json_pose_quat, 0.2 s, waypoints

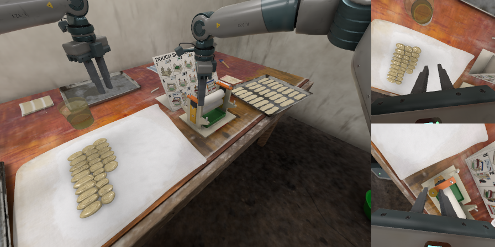R 662 -62 177, -1 -1 -100, 100 1 -1, 35. L 649 310 238, 0 0 -100, 94 -34 0, 29. Base. Head 0 42. Camera 140 1 516, 74 0 -67, 0 -100 0
{"right": {"position": [0.662, -0.062, 0.177], "rotation": [0.000, 0.704, 0.710, -0.005], "gripper": 0.035}, "left": {"position": [0.649, 0.310, 0.238], "rotation": [0.001, 0.820, 0.573, -0.001], "gripper": 0.029}, "base": [0.000, 0.000, 0.000], "head": [-0.001, 0.732]}

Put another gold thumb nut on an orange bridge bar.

{"right": {"position": [0.662, -0.062, 0.187], "rotation": [0.000, 0.705, 0.710, -0.005]}, "left": {"position": [0.650, 0.310, 0.238]}, "head": [-0.003, 0.732]}
